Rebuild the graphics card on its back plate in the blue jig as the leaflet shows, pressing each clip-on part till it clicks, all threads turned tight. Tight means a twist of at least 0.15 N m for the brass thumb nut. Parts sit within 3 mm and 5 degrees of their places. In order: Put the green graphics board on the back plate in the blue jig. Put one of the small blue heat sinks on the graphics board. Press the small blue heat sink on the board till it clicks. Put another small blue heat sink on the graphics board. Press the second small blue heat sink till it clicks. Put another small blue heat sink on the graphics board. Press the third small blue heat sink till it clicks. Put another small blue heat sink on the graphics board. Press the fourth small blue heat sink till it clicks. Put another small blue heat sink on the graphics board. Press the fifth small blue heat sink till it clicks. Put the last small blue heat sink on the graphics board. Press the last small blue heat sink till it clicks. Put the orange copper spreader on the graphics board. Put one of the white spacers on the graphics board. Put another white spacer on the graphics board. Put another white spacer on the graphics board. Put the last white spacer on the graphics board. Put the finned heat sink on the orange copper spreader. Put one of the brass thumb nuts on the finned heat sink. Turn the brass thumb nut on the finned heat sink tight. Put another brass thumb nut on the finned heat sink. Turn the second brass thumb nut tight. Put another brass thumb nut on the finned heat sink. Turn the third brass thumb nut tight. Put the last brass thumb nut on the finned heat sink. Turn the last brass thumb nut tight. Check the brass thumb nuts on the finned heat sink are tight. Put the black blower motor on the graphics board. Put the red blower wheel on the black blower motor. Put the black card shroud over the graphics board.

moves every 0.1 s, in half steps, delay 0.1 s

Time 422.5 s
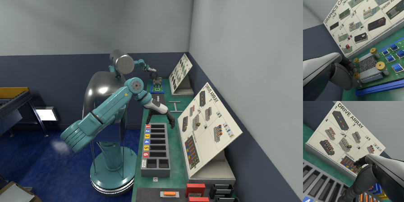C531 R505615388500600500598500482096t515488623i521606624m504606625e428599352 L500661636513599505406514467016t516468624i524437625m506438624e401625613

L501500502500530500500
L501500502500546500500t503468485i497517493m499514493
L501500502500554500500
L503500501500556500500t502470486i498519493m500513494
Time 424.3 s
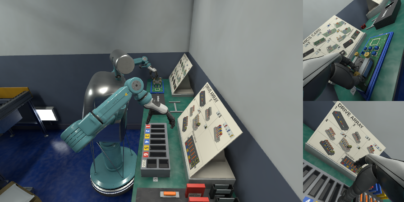C531 R505615388500600500598500482096t515488623i521606624m504606625e428599352 L500661637512599494414514549013t526467623i525435626m504444623e416619617

L500472496500498500500t499501500i500497500m500498500
L505470497500488500500t495506500i500497499m501493500
L513482500500474500500t492506501i499499500m501491501
L524494499499458503500m502492502
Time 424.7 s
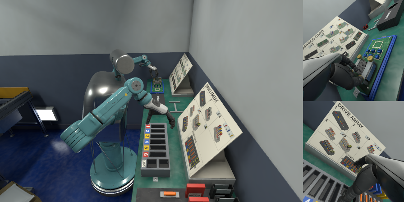C531 R505615388500600500598500482096t515488623i521606624m504606625e428599352 L501656636513599494411514544020t523470623i525432625m504439623e415619617

L530498498500446500500t495503501
L535500498500442500500t497501501m501498501e484512495
L537500497500440500500t498501500e492508497
L538500496500440500500e502500499
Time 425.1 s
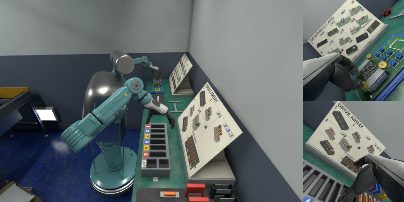C531 R505615388500600500598500482096t515488623i521606624m504606625e429599352 L508656636513599499401513508027t517474624i524432626m506433625e412620616

L537498497501440497500t499500500e510494502
L532502497501444497500
L528508497500452500500
L520516499500466500500
